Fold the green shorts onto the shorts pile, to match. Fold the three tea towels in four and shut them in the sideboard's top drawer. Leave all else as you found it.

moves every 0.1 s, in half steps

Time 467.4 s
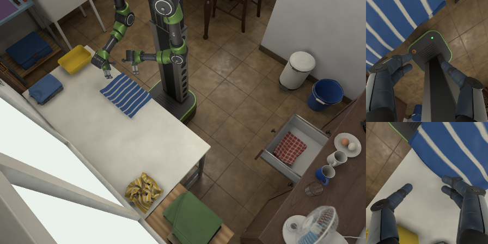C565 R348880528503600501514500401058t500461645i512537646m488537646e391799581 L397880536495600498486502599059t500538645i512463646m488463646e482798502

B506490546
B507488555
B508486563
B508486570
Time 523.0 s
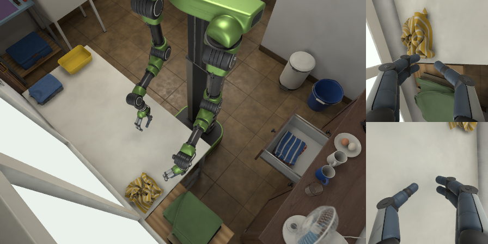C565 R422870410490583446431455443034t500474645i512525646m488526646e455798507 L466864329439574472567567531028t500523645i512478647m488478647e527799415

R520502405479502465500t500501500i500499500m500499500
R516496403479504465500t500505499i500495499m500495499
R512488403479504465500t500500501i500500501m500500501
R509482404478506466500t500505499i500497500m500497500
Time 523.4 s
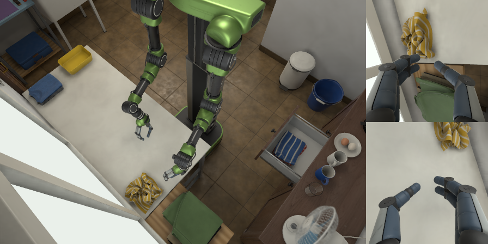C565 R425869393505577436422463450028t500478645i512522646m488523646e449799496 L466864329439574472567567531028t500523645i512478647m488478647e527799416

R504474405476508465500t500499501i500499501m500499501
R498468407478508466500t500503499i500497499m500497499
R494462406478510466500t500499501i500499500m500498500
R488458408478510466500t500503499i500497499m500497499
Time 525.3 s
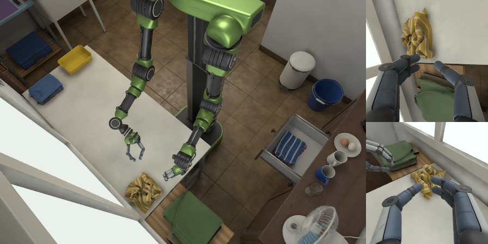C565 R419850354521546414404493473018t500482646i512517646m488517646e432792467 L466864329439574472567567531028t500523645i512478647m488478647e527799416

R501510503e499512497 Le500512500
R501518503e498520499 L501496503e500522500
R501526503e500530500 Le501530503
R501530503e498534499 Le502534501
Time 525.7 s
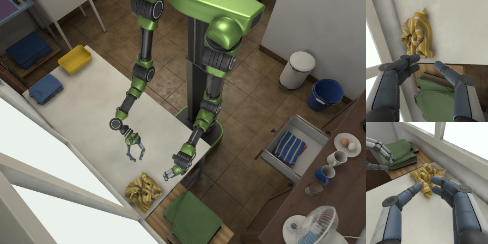C565 R419853354521546414404493473018t500482646i512517646m488517646e432795467 L466864329439574472567567531028t500523645i512478647m488478647e527801416

R501538503e498540499 Le500540500
R501542503e498544499 Le500546500
R501548503e499548497 Le498550499
R499550502e499550497 Le499552497
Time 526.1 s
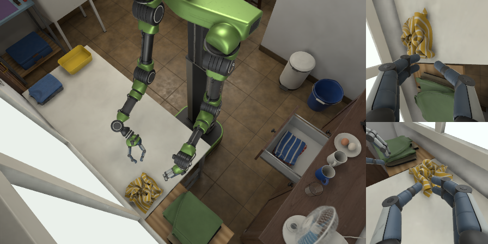C565 R419860354521546414404493473018t500482646i512517646m488517646e432802467 L466864329439574472567567531028t500523645i512478647m488478647e527809417

R501552503e499552497 Le498554496
R500552500e499552497 Le498554496
R502552501e499554497 Le497554494
R502552501e499554497 Le497554494
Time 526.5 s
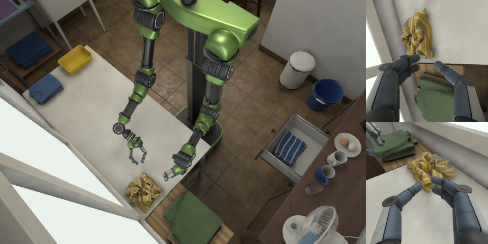C565 R419869354521546414404493473018t500482646i512517646m488517646e432811467 L466864329439574472567567531028t500523645i512478647m488478647e527818416

R501550503e500554500 Le496552491
R501546503e500550500 Le496548491
R501542503e500544500 L499500502e496544491
R501536503e498536499 Le496536491
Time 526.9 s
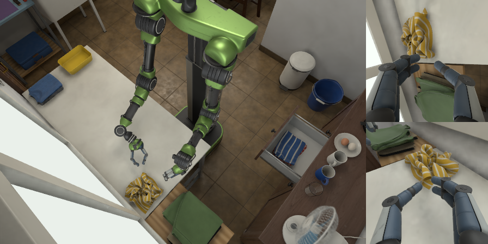C565 R419877354521546414404493473018t500482646i512517646m488517646e432819467 L466864329439574472567567531028t500523645i512478647m488478647e527826415

R501530503e499530497 Le495530493
R501522503e499524497
R501516503e499516497 L502500501
hold
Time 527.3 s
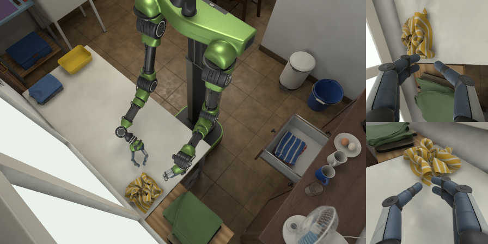C565 R419882354521546414404493473018t500482646i512517646m488517646e432824467 L466864329439574472567567531028t500523645i512478647m488478647e526831414

hold
hold
hold
R499500497
R499502495t500501500
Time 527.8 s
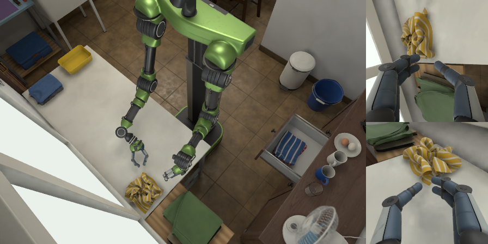C565 R419882354521546414404493473018t500482646i512517646m488517646e432824467 L466864329439574472567567531028t500523645i512478647m488478647e526831414

R497504489i500499500m500499500
R497506485i500501500m500501500
R496506479t500504498i500497499m500498499
R494508478t500501500i500498500m500498500
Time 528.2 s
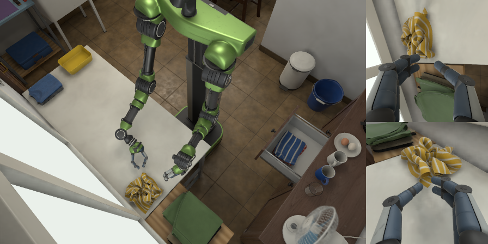C565 R419883351521546414404493473015t500484645i512516646m488517646e430823464 L466864329439574472567567531028t500523645i512478647m488478647e526831414

R494508478t500503499m500497500
R496508479t500507498i500495499m500495499
R496506484t500499500i500501500m500501500
R497504489t500498501i500501500m500501500
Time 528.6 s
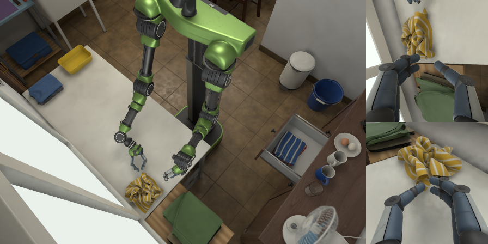C565 R418885347521546414404493473010t500487644i512514646m488514646e428820459 L466864329439574472567567531028t500523645i512478647m488478647e526831414

R499502495t500496502i500502501
Rm500500501
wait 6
R499496502
hold
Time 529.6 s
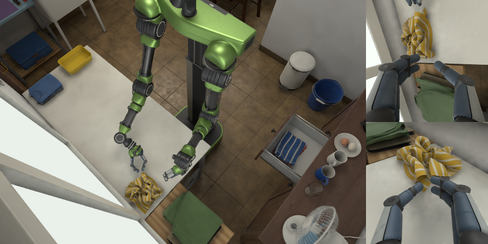C565 R417885346521546414404493473014t500484646i512515647m488515647e427819457 L466864329439574472567567531028t500523645i512478647m488478647e526831414

hold
hold
R502498501
R502500497
R503500495
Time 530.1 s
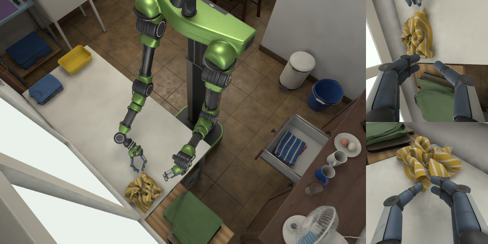C565 R417885346521546414404493473014t500484646i512515647m488515647e427819457 L466864329439574472567567531028t500523645i512478647m488478647e526831414

R503502490
R504502489
R504502489
R507502488
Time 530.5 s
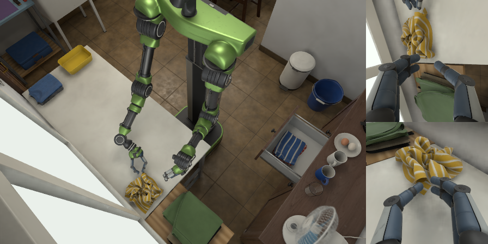C565 R418886344521546414404493473014t500484646i512515647m488515647e426817454 L466864329439574472567567531028t500523645i512478647m488478647e526831414

R505500487500502500500
R505500487
R505498487
R505498487
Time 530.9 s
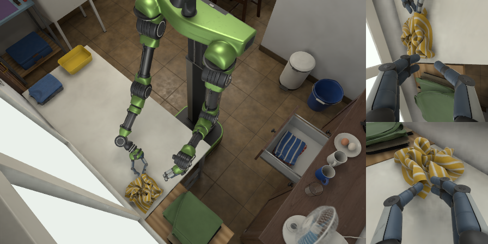C565 R419886341520546413404493474014t500484646i512515647m488515647e425815451 L466864329439574472567567531028t500523645i512478647m488478647e526831414

R507498488
R509500489
R508500491
R507500492
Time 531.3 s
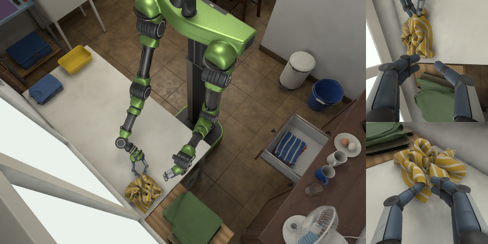C565 R420886339520546413404493474014t500484646i512515647m488515647e425813448 L466864329439574472567567531028t500523645i512478647m488478647e526831414

R505500496
hold
R502498501
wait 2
R503498502
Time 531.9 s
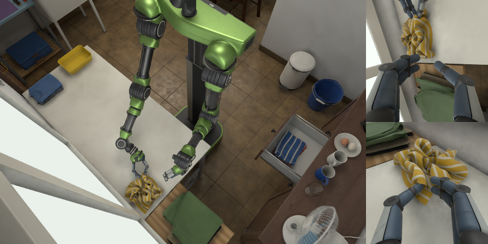C565 R420887338520546413404493474014t500484646i512515647m488515647e424812447 L466864329439574472567567531028t500523645i512478647m488478647e526831414

hold
R508498502500498500500
R511498502
R513498501
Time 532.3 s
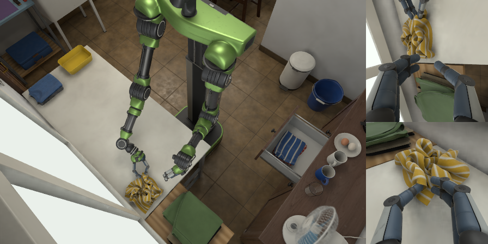C565 R422887338521546414404493473014t500484646i512515647m488515647e425812446 L466864329439574472567567531028t500523645i512478647m488478647e526831414

R512498503
R514500504
R513500505
R513502505
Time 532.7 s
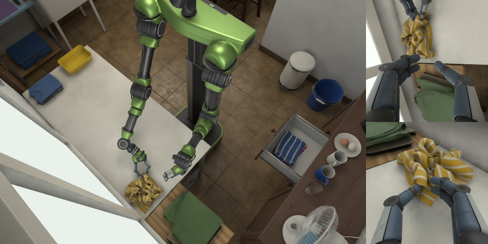C565 R424887338521546414404493473014t500484646i512515647m488515647e426813447 L466864329439574472567567531028t500523645i512478647m488478647e526831414

R511504504
R510506506
R509506505
R507504504
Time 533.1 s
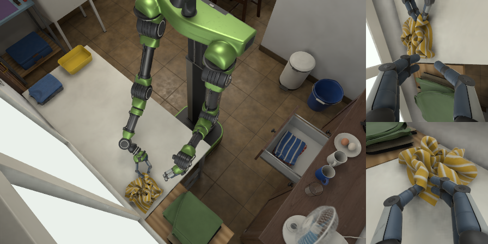C565 R425888338521546414404493473014t500484646i512515647m488515647e427813447 L466864329439574472567567531028t500523645i512478647m488478647e526831414

R505504503
hold
hold
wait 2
R504498505
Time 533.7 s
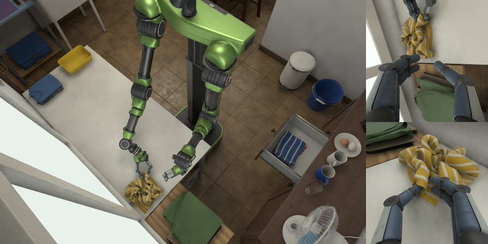C565 R426889338521546414404493473014t500484646i512515647m488515647e427813447 L466864329439574472567567531028t500523645i512478647m488478647e526831414

R507498504
R510498506
R510498506
R510498506
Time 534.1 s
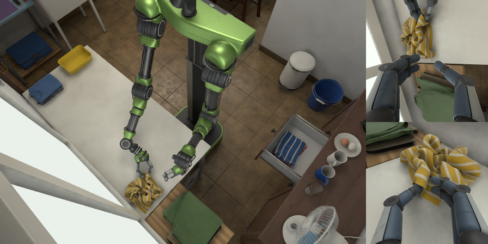C565 R427889339521546414404493473014t500484646i512515647m488515647e428814448 L466864329439574472567567531028t500523645i512478647m488478647e526831414

R509496505t500501500m500499500
R509498505t500504499i500497499m500497499
Rt500504500i500496500m500496500
R505498503t500504498i500497499m500496499
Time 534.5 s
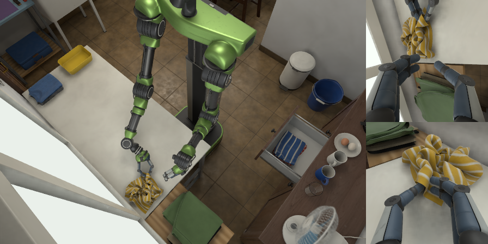C565 R428889339521546414404493473009t500487645i512513646m488513646e429815449 L466864329439574472567567531028t500523645i512478647m488478647e526831414

R505498503t500511495i500492497m500491497
R507498504t500519490i500485493m500485493
Rt500520489i500483492m500484492
R504498505t500516491i500486494m500485493
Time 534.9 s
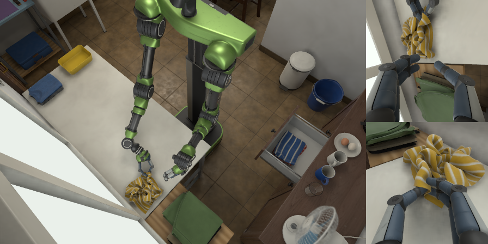C565 R429889339521546414404493473000t500496641i512506644m488506644e429816450 L466864329439574472567567531028t500523645i512478647m488478647e526831414

Rt500516491
R502498504
Ri500487494
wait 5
R501494503 L501494503
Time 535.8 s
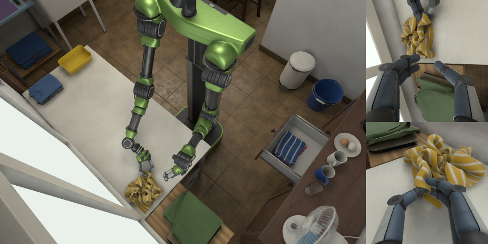C565 R429889340521546414404493473000t500496641i512506644m488506644e430816450 L466864329439574472567567531028t500523645i512478647m488478647e526831414

R501484503e500488500 L501486503e498488499
R501470503e498470499 L501470503e498472499
R501452503e500456500 L501454503e499456497
R501438503e503454506 L501438503e498448496
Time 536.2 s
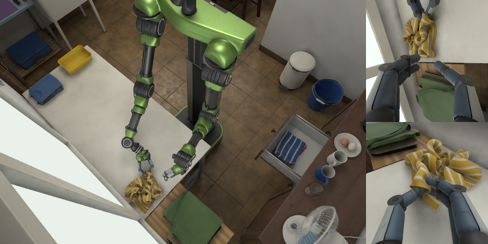C565 R429885339521546414404493473000t500496641i512506644m488506644e430813451 L466860329439574472567567531028t500523645i512478647m488478647e526827414

R501434503e502452508 L501436503e498448496
R501440503e502450504 L501438503e498448496
R501446503e499446497 L499448502e499448497
R501450503e498444496 L499450502e498448499
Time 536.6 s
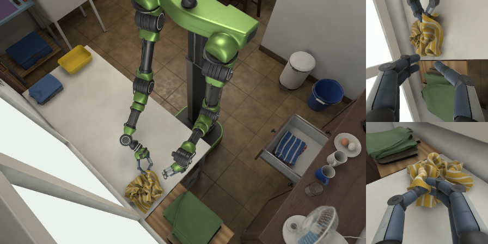C565 R430875340521546414404493473000t500496641i512506644m488506644e430805452 L466850329439574472567567531028t500523645i512478647m488478647e526819414

R501448503e498446496 L499450502e498448499
R501448503e499446497 L501448503e500448500
R501446503e498446499 L501446503e498448499
R501446503e499446497 L501446503e500448500
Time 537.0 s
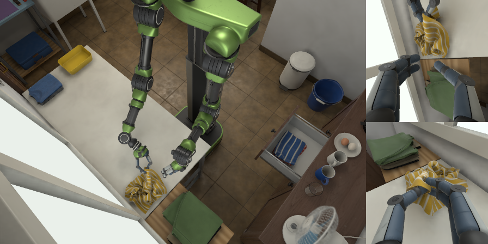C565 R430867340521546414404493473000t500496641i512506644m488506644e430797452 L466841329439574472567567531028t500523645i512478647m488478647e526810414

R501446503e498446496 L501448503e498448499
R501448503e498444496 L501450503e500448500
R501456503e495440488 L501456503e500448500
R501470503e493448484 L501470503e502458501
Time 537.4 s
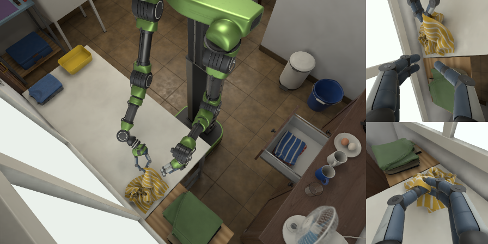C565 R430858340521546414404493473000t500496641i512506644m488506644e430788452 L466833329439574472567567531028t500523645i512478647m488478647e526802414

hold
hold
hold
hold
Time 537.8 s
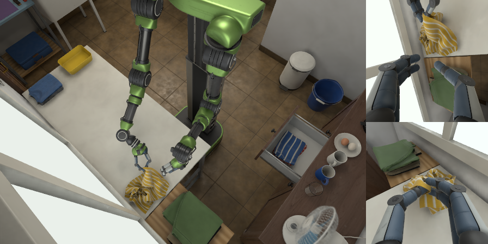C565 R430857340521546414404493473000t500496641i512506644m488506644e430784450 L466832329439574472567567531028t500523645i512478647m488478647e526799414

hold
hold
hold
hold
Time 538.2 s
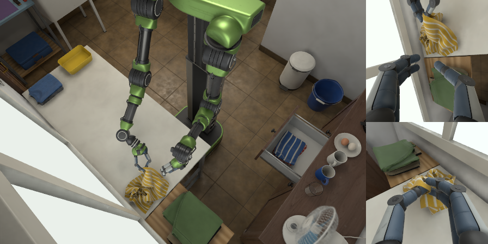C565 R430857340521546414404493473000t500496641i512506644m488506644e430784451 L466832329439574472567567531028t500523645i512478647m488478647e526799414

R500496504499502502500 L506500506502498504500
R496494507501502503500 L514506508507494508500
R496492511503502506500 L524510514511490513500
R492488514507502508500 L531514518516488516500
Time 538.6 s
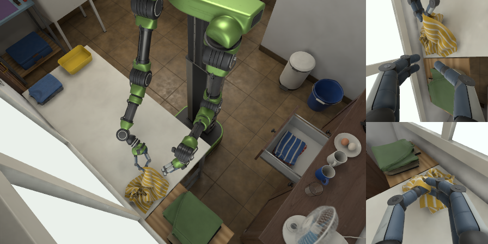C565 R429856340520547414404492474000t500496641i512506644m488506644e431785453 L468833330437573472564568535028t500523645i512478647m488478647e527799416

R492486518507504511500 L534518522520486521500
R492484523508504514500 L535520523520484525500
R492480526507504516500 L532518525521482528500
R491478527508504518500 L527516529520482530500i500499500
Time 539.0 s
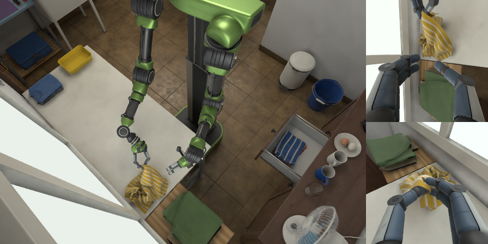C565 R428854343514552416404486475000t500496641i512506644m488506644e434789459 L473836333430567475551571548028t500523645i512478647m488478647e530799420

R489474531507506520500 L522514531520484530500
R487472534507506520500 L513512533522486531500
R485468538506506522500 L506508534521486533500
R483466538507506525500 L498506536518488533500t500501500m500499500
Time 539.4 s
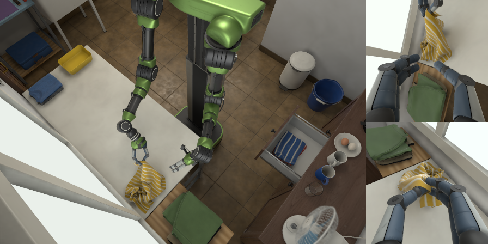C565 R425850348505557418406476477000t500496641i512506644m488506644e438793468 L476838338421557476533572561029t500523645i512477647m488478647e531799426

R482462540506508529500 L490502538517490535500
R479458541505508531500 L482500543517492535500
R477452544503508534500 L475498543517494535500
R473446547502508536500 L470496548517494535500
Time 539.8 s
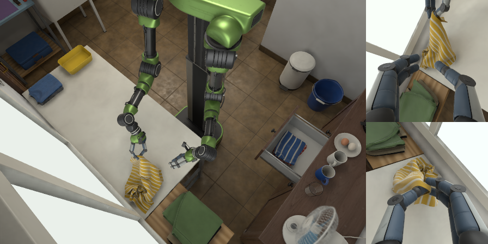C565 R421844355492559420411460480000t500496641i512506644m488506644e442796476 L473838344413542476515571569030t500524645i512477647m488477647e532798431

R469442549501508538500 L469498547517494535500
R468438548501508538500 L469502547517494535500
R468434548500508539500 L471506546517494535500
R469432547499508538500 L472510544516494532500
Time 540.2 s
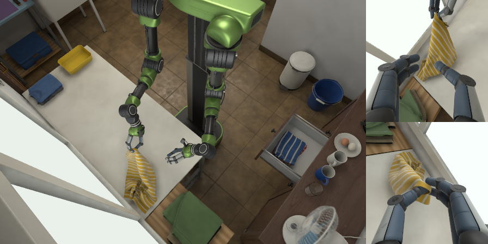C565 R416834363476556421420442483000t500496641i512506644m488506644e445798485 L467838352406526476499565576030t500524645i512477647m488477647e532798436

R469430547498506540500 L476514542517492531500
R468430548498506540500 L479518541516492528500
R468428548499506541500 L482522540516490528500
R468430551502506540500 L483524541516490525500
